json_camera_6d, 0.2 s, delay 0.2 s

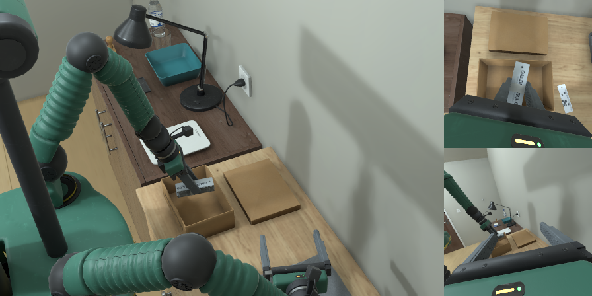R 153 206 1360, -7 -59 80, 100 -9 2, 110. L -82 107 1773, 44 63 64, 19 63 -75, 34. Camera 2193, -7 -76 -65
{"right": {"position": [0.153, 0.206, 1.360], "rotation": [-0.065, -0.801, -0.596, 0.995, -0.095, 0.018], "gripper": 0.110}, "left": {"position": [-0.082, 0.107, 1.773], "rotation": [0.875, -0.456, -0.159, 0.192, 0.631, -0.752], "gripper": 0.034}}

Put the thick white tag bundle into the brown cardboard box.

{"right": {"position": [0.153, 0.206, 1.359], "rotation": [-0.067, -0.800, -0.596, 0.995, -0.096, 0.017], "gripper": 0.110}, "left": {"position": [-0.080, 0.119, 1.782], "rotation": [0.875, -0.456, -0.159, 0.193, 0.632, -0.751], "gripper": 0.000}}
